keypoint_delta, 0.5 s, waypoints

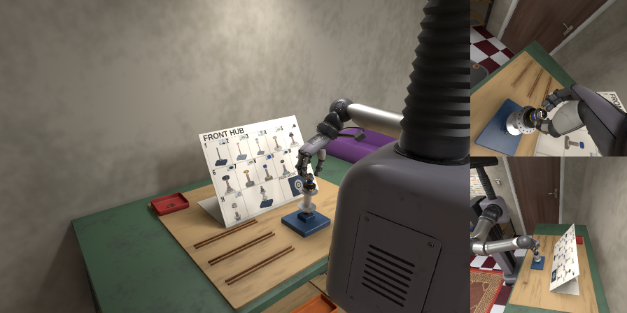R 217 366 781, 1 100 0, -93 1 -36, 24, tips 13 21 104, 20 58 105, 5 58 105, -8 34 55. Base. Camera 549, 0 37 93, 100 1 0

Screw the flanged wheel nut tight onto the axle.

R500499500459500534538499469t500500500i500500500m500500500r500500500 B500500500
